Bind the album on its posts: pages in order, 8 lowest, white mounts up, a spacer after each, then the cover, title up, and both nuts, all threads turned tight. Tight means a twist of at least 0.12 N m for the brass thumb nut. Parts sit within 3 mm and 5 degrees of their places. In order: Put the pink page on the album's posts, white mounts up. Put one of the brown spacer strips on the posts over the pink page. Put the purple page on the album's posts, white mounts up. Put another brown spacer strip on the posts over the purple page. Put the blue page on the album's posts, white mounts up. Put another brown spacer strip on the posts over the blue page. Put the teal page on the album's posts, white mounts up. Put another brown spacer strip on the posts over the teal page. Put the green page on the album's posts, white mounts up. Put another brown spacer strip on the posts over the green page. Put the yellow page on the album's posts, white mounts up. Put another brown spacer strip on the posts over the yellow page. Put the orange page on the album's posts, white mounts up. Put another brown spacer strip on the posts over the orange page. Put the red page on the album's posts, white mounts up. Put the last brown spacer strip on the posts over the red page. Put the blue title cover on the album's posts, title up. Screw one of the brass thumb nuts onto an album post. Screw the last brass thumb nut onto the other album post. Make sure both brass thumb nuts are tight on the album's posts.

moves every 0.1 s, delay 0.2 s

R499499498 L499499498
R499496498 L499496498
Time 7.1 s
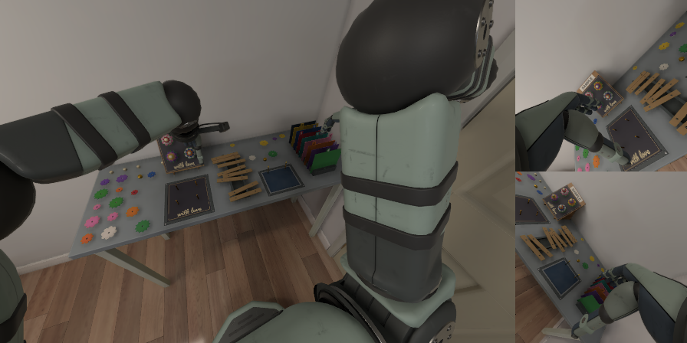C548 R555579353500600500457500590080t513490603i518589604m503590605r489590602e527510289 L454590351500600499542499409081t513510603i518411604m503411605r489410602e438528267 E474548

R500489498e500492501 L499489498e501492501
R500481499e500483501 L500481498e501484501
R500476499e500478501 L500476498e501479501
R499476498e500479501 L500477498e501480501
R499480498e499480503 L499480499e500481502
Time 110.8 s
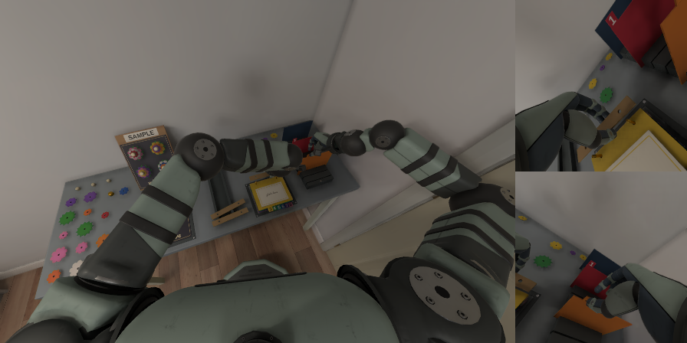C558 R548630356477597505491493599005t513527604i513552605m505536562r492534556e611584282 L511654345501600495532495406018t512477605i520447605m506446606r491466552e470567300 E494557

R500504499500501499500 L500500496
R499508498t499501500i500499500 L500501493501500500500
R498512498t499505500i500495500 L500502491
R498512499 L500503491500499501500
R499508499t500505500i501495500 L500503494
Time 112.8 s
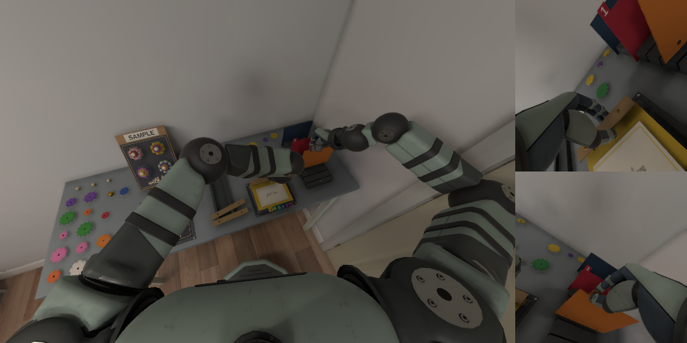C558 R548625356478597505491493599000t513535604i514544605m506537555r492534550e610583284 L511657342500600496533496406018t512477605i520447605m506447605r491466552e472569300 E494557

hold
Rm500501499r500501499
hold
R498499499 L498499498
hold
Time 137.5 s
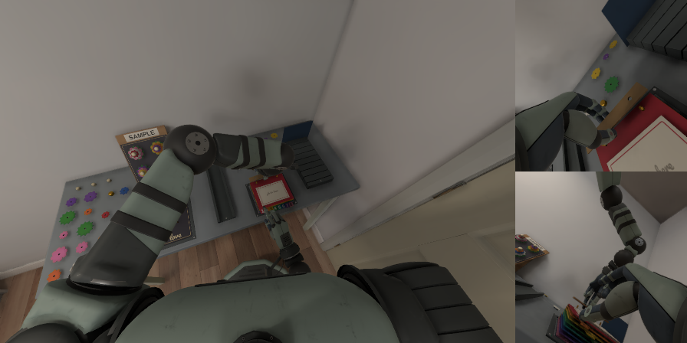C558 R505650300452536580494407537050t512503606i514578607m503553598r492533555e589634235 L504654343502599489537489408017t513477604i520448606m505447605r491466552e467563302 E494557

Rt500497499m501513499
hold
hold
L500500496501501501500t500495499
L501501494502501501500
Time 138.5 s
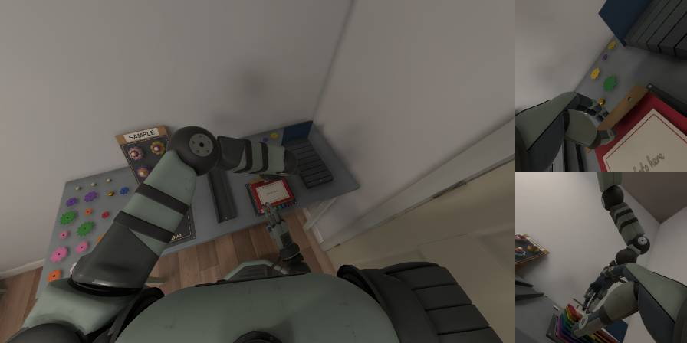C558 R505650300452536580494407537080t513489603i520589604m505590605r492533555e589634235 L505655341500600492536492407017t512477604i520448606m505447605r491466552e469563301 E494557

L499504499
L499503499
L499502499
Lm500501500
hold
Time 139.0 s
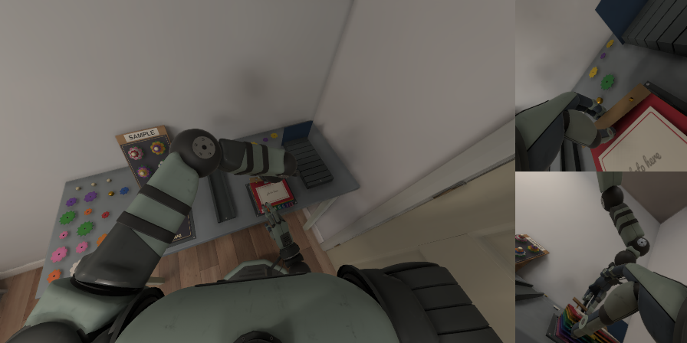C558 R505650300452536580494407537080t513489603i520589604m505590605r492533555e589634235 L505658341500600491536492407013t513474604i520450605m505448605r491466552e469565301 E494557

hold
Li500502500
Lm500501500
hold
Lt500498500
hold
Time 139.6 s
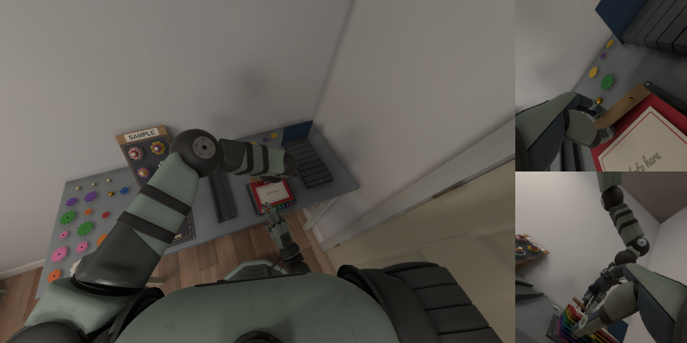C558 R505650300452536580494407537080t513489603i520589604m505590605r492533555e589634235 L505658341500600491536492407012t513474604i520451605m505449605r491466552e470565301 E494557

hold
hold
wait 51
Lt500497499i500502499m500501499
hold
hold
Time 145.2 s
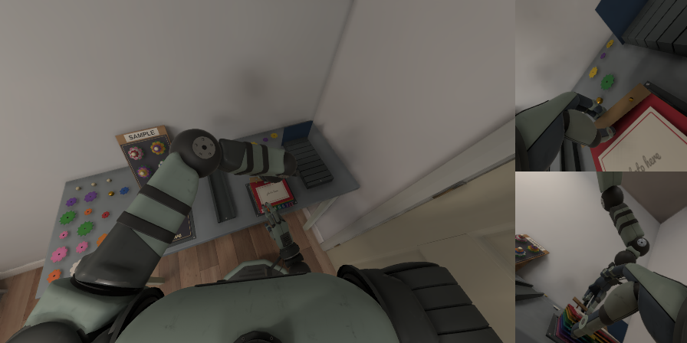C558 R505650300452536580494407537080t513489603i520589604m505590605r492533555e589634235 L505658341500600491536492407011t513474604i520451605m505449605r491466552e470565301 E494557

hold
hold
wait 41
Lt501499500i499503499
hold
hold
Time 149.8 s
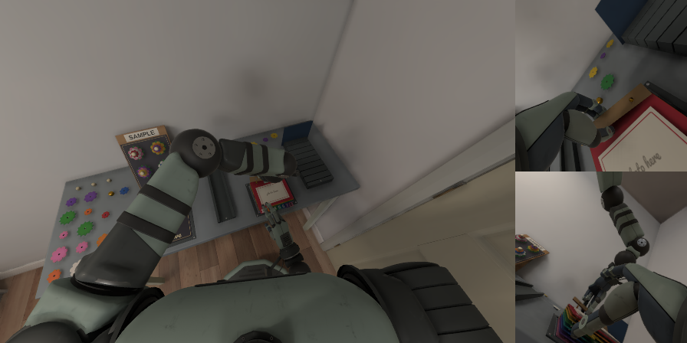C558 R505650300452536580494407537080t513489603i520589604m505590605r492533555e589634235 L505658341500600491536492407009t513472604i520451605m505450604r491466552e470565301 E494557

hold
Lt500498500i500501500
hold
hold
hold
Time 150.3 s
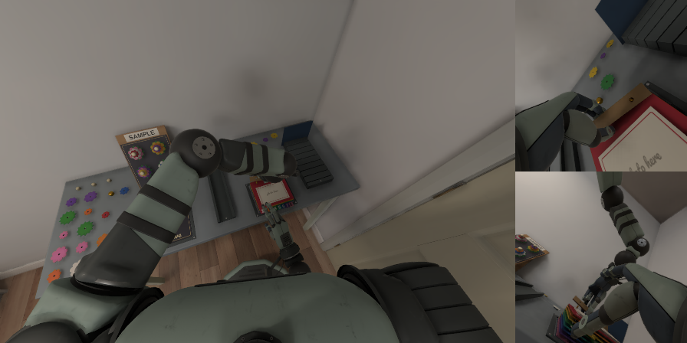C558 R505650300452536580494407537080t513489603i520589604m505590605r492533555e589634235 L505658341500600492536492407008t513472604i520453604m505450604r491466552e470565301 E494557

hold
hold
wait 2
L499500499500499501500
L500500498500498502500
L501499498501496504500e508510497
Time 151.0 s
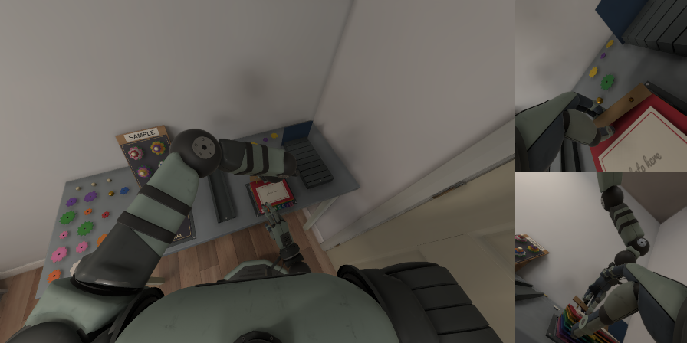C558 R505650300452536580494407537080t513489603i520589604m505590605r492533555e589634235 L505658341500600492536492407008t513472604i520453605m505450604r491466552e470565301 E494557

L500499497500495505500e507517498
L500499497500495505500m500501501e505521499
L499499497500496504500e504520498
L499499497500498503500t500502500i500498500m500499500
Lt500505500i500494500m500495500r500500502
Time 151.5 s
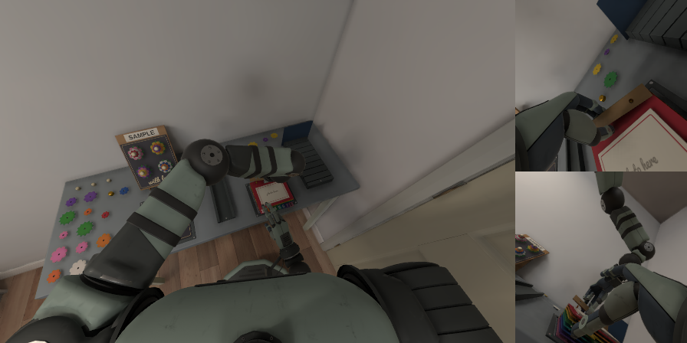C558 R505649300452536580494407537080t513489603i520589604m505590605r492533555e589634235 L505657340493599492543495410007t513471604i520453605m505450605r491466552e473570300 E494557

Lt500508501i500491501m500492501r500500503
Li500491501m500493501
Li500495500
hold
hold
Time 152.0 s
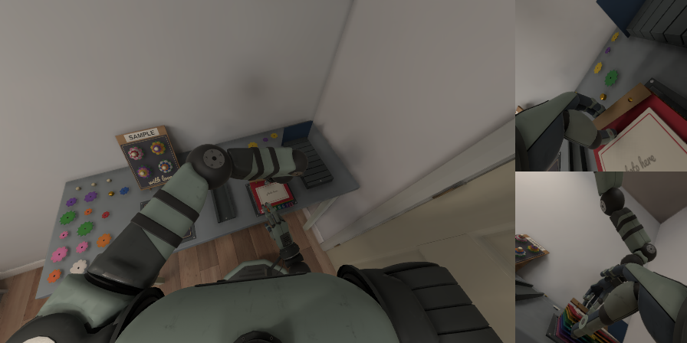C558 R505650300452536580494407537080t513489603i520589604m505590605r492533555e589634235 L505657340491599491544496410022t513478604i520443606m505443606r491466555e474574300 E494557

hold
Lt500501500
hold
hold
hold
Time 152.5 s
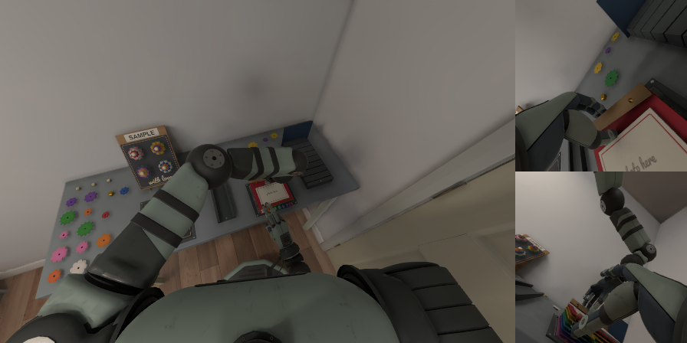C558 R505650300452536580494407537080t513489603i520589604m505590605r492533555e589634235 L505657340491599491544496410024t513478605i520442605m505442606r491466555e474574300 E494557

hold
hold
Lt500501500
hold
Lt500502500
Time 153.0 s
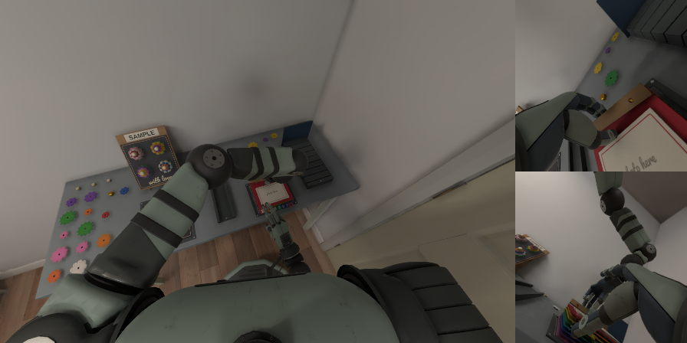C558 R505650300452536580494407537080t513489603i520589604m505590605r492533555e589634235 L505657340491599492544496410024t513478604i520442605m505442606r491466555e474574300 E494557

hold
hold
hold
hold
hold
hold
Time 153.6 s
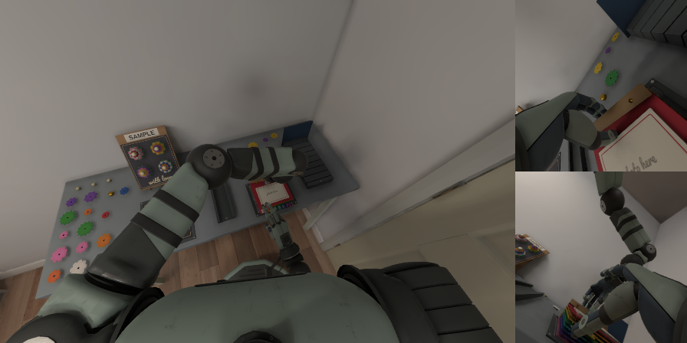C558 R505650300452536580494407537080t513489603i520589604m505590605r492533555e589634235 L505657340491599492544496410024t513479604i520442605m505442606r491466555e474574300 E494557

hold
hold
hold
hold
hold
hold
hold
Lt500502501
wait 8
Lt499502500
hold
hold
hold
hold
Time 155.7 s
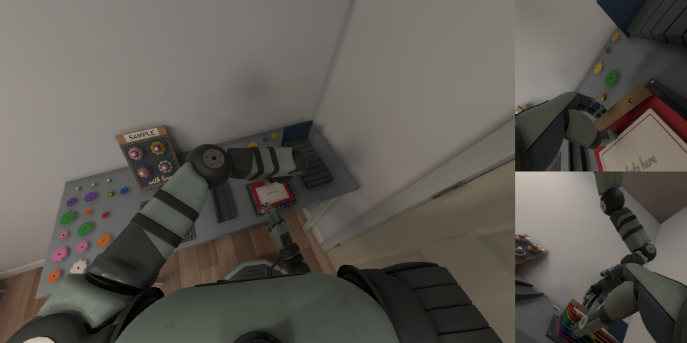C558 R505650300452536580494407537080t513489603i520589604m505590605r492533555e589634235 L505657340491599491544496410024t513479605i520442605m505442606r491466555e474573300 E494557

hold
hold
Lt500502499
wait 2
Lt500502500
Lt500502501
hold
Lt500506501i500497500m500497500
L499499500499500499500
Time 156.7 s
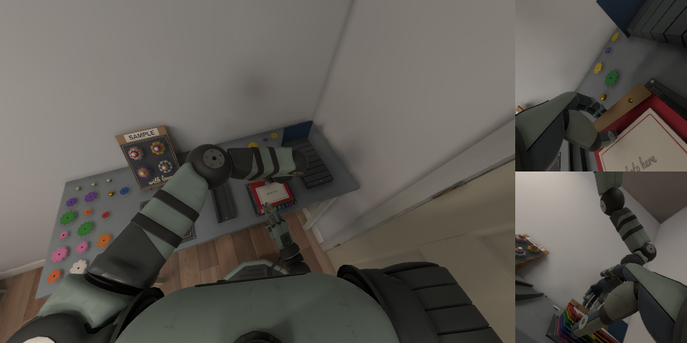C558 R505650300452536580494407537080t513489603i520589604m505590605r492533555e589634235 L505657340491599491544496410025t512479604i520442605m505442606r491466555e474574300 E494557

L498500501498500499500t500508500i500496500m500496499
L498500502498500499500t500510500i500496500m500496499
L499500502498500499500t500509500m500497500
R500499499 L499499501498500499500t500508500
L499499501498500499500t500509500i500497500m500497500
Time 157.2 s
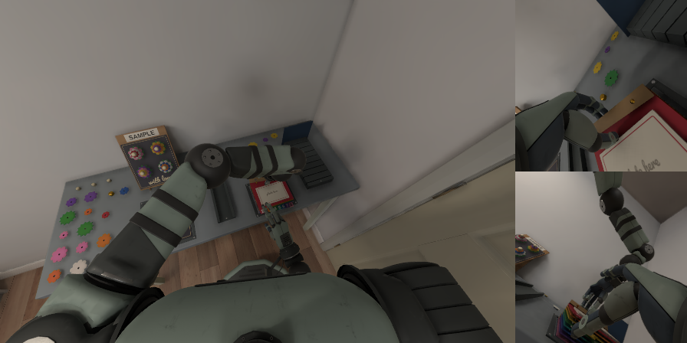C558 R505650300452536580494407537080t513489603i520589604m505590605r492533555e589634235 L505657341492599489544494410033t513483604i520438605m505438605r491466555e473573300 E494557

L498499502498500499500t500510500i500496500m500497500
L498499502498500499500i500497500m500497500
hold
Re501500501 L499495499500502499500t500509500i500497500m500496500e499493500
L500490499502504498500t500510500i500496500m500496500e494485502
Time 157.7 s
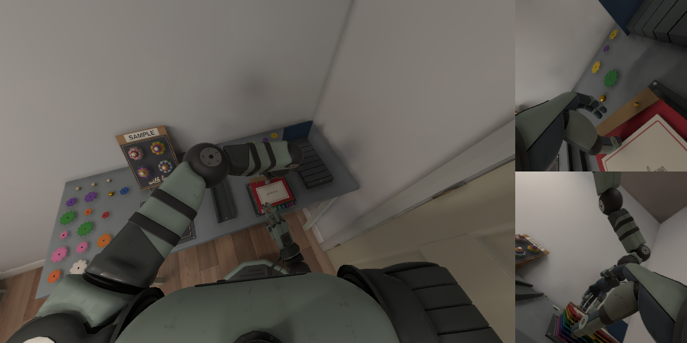C558 R505650300452536580494407537080t513489603i520589604m505590605r492533555e589634235 L504657342494599485544490411044t513490604i520433605m505434605r491466555e472573300 E494557

L500487498505508497500i500496500e488482505
L500487497508512496500t500501500e481481506
L499488497509514495500t500495500m500499500
L499491497507512496500t500493500
L500494498505507497500
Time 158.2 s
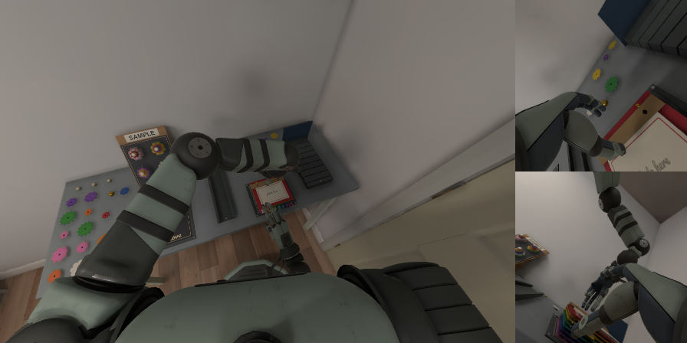C558 R505650300452536580494407537080t513489603i520589604m505590605r492533555e589634235 L505653342496600492533493406058t513499604i520429605m505429605r491466555e467566302 E494557

hold
L500499499
hold
hold
hold
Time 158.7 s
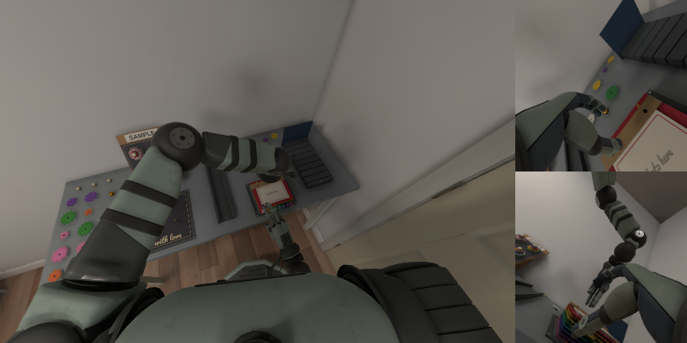C558 R505650300452536580494407537080t513489603i520589604m505590605r492533555e589634235 L505651342500600500522499402052t513493604i520429605m505429605r491466555e462563303 E494557

hold
L499499499500501500500
hold
L499499499500500500500
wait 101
Lt500501501i500498501m500502500
Lt500505501i498493501m499513495
Lt500512500i495488500m499527481
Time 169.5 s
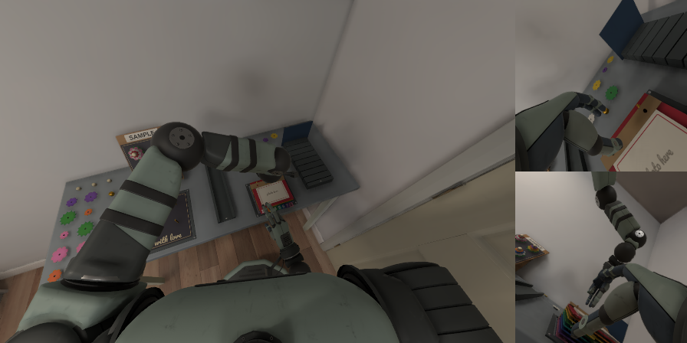C558 R505650300452536580494407537080t513489603i520589604m505590605r492533555e589634235 L505651342500600499522499402051t513493604i520429605m505429605r491466555e462563303 E494557

Lt500515499i494486498m500530466
Lt500513498i495489498m501520465
Lm501508477
hold
Lm500501496
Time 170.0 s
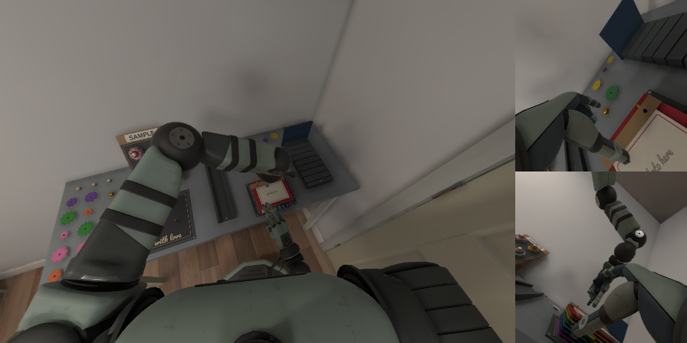C558 R505650300452536580494407537080t513489603i520589604m505590605r492533555e589634235 L505651342500600499522499402059t512509604i514412604m505462569r491466555e462563303 E494557

hold
Lm500500499
Lt500493502i499507502
L498499498501500500500t500491500i499510499
L496499496t500488495i500512494
L494499495502499501500t500488489i500511489
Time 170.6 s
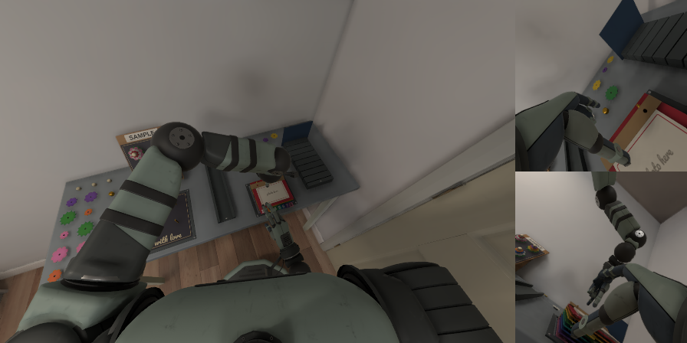C558 R505650300452536580494407537080t513489603i520589604m505590605r492533555e589634235 L505651342500600499522499402056t513508604i513414605m505464562r491466555e462563303 E494557

L493500494503498501500t500489487i500509488
L493500493503499501500t501490491i501509493
L493500493503499500500t501490495i501510496
L493499494503499500500t501490498i501510499
L493500494503498501500t500497499i500502499
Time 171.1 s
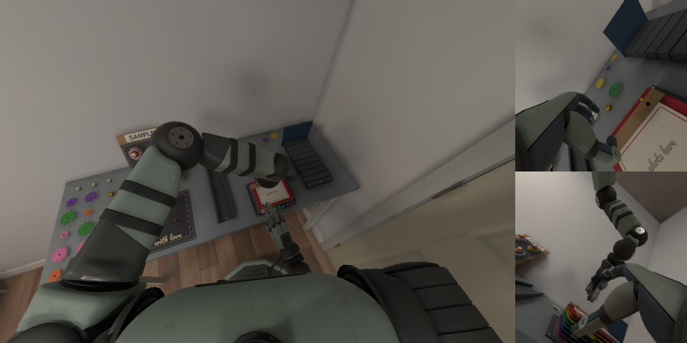C558 R505650300452536580494407537080t513489603i520589604m505590605r492533555e589634235 L502651339499600503523504403029t513489592i513433592m505464562r491466555e461562303 E494557

L493500494503498501500t500497499i500502499m500500498r500500498
L494501493502499501500t500501500i500502500m500499500r500500501e505496498
L493501493503499501500t500499500m500500501r500500501e506493497
L493501493503499501500t500498501m500500501e506497498
L493501493503498501500t500498500i500502500r501500500e504500499
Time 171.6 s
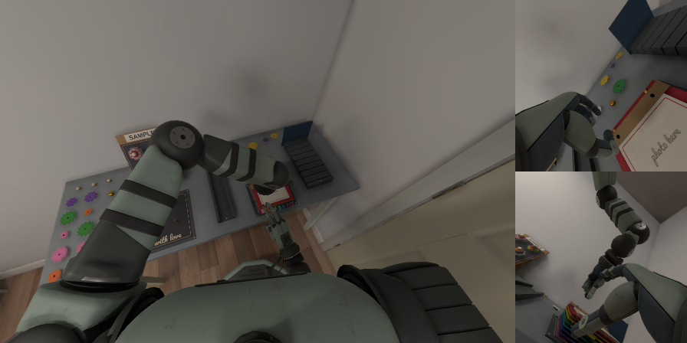C558 R505650300452536580494407537080t513489603i520589604m505590605r492533555e589634235 L499651337497600508526508404019t514483590i514440591m505463562r491466555e462561303 E494557

L493502494503498501500t500499500i500500501e504501499
L493503494i500501500e505501499
L494504494503499501500t500499500i500499500e506500498
L495504494503499500500r499500500e510500497
L495505495503498501500e510502497
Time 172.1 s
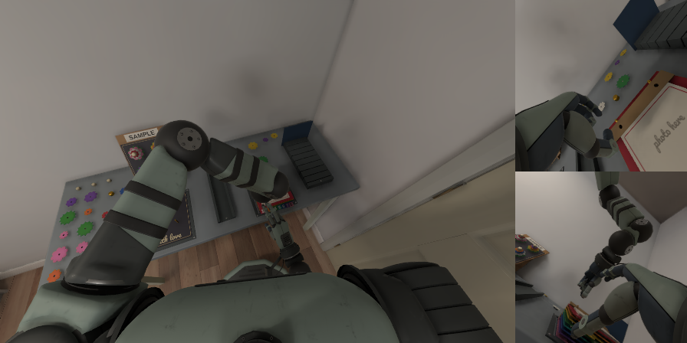C558 R505650300452536580494407537080t513489603i520589604m505590605r492533555e589634235 L496652334496599513528513405016t514481590i514442592m505463562r492466555e465561302 E494557

L496506496503498501500e508505498
L496507497e509506498
L498506497502499500500e505506499
L498504498e505505499
L499502498501500500500e504503499
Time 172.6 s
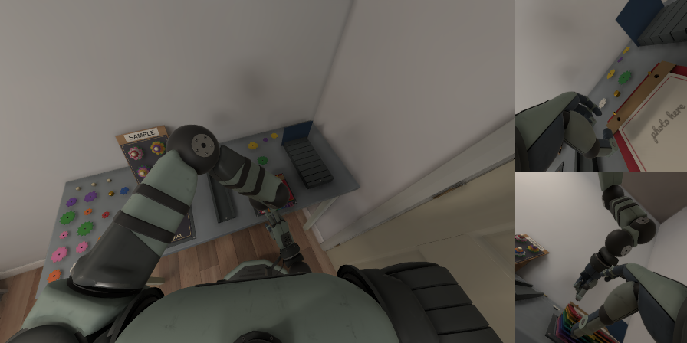C558 R505650300452536580494407537080t513489603i520589604m505590605r492533555e589634235 L494656333494598517530518406016t514480590i514441592m505463562r491466555e469562301 E494557

Le501502500
hold
hold
hold
hold
